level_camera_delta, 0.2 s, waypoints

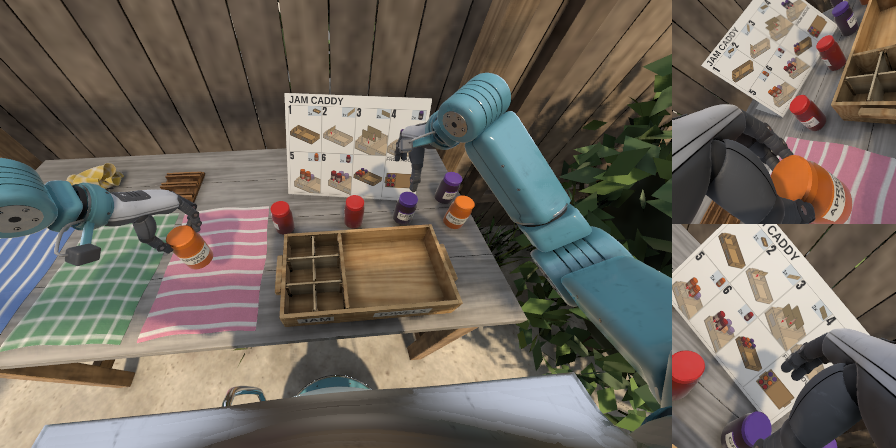R 162 368 433, 0 100 0, -13 0 99, 89, tips 15 -5 124, 21 98 126, 4 99 125. L -303 393 268, 0 100 0, -50 0 -86, 43, tips 14 -16 125, 21 -74 126, 4 -73 126. Base. Camera 1395, 0 80 60, 100 0 0

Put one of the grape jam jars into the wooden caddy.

R507514506500488500480t500512500i500489500m500488500 L501499500499500499486t503464490i499523493m501514496 B500500500
